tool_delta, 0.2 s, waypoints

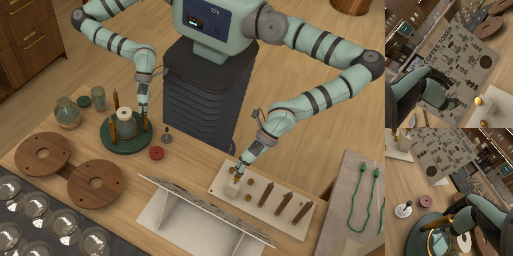R -101 965 818, 0 100 0, -10 0 -99, 15, tips 8 25 104, 18 52 106, 3 53 105. L 232 884 541, 0 100 0, 69 0 73, 30, tips 10 -18 104, 17 -61 106, 3 -61 105. Base. Camera 1115, 6 79 61, 100 -8 0

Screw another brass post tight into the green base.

R499499499500501411509t503496500i499507499m500505500 L500500500499500500501t500500500m501500501 B499501501
